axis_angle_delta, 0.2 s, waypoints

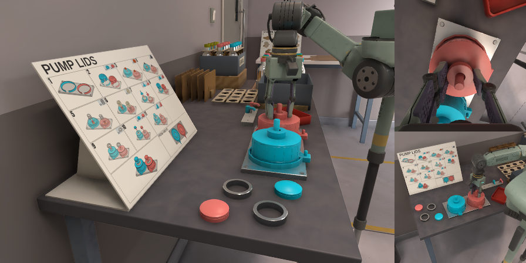R 510 34 87, 0 0 -100, -100 -3 0, 42. Base. Camera 712 797 315, 4 -94 -35, -100 -3 -2

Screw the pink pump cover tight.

rotation: 0.15 0.27 0.95 0.3; gripper: 5.3
base: 0.0 0.0 0.0
